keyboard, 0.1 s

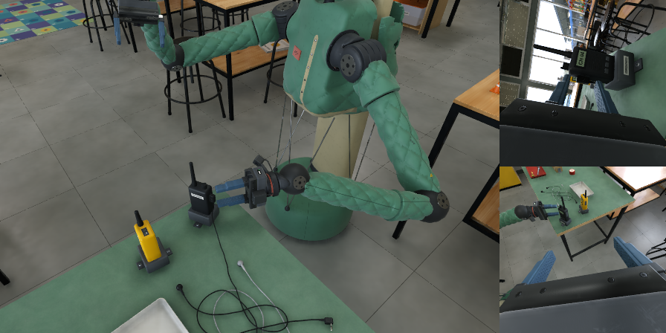R -320 379 977, 13 60 -79, -93 -19 -30, 110. L -79 649 610, -95 1 -30, 0 100 1, 46. Camera 741, 0 67 75, 100 1 0

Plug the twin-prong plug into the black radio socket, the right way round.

L> d15 r3 w4 z14
